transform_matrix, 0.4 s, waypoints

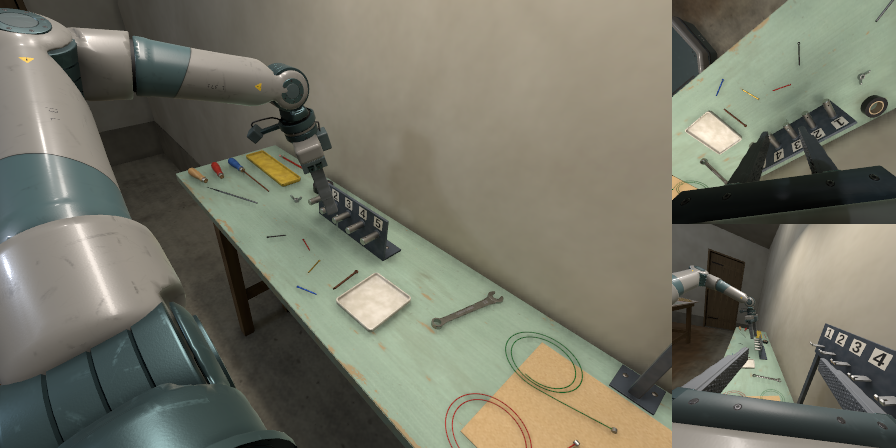R 487 -109 340, 31 95 -11, 95 -29 12, 128. L 496 596 127, 28 -10 -96, 42 91 3, 54. Camera 108 70 537, 50 64 -59, 79 -62 0
right matrix: -0.080 0.948 0.307 0.487 0.140 -0.295 0.945 -0.109 0.987 0.118 -0.109 0.340; gripper: 0.128
left matrix: -0.863 0.421 0.278 0.496 0.411 0.906 -0.096 0.596 -0.292 0.031 -0.956 0.127; gripper: 0.054

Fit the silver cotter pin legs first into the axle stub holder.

right matrix: -0.081 0.948 0.307 0.487 0.140 -0.294 0.945 -0.107 0.987 0.120 -0.109 0.340
left matrix: -0.809 0.414 0.416 0.472 0.390 0.909 -0.147 0.597 -0.439 0.043 -0.897 0.149; gripper: 0.064
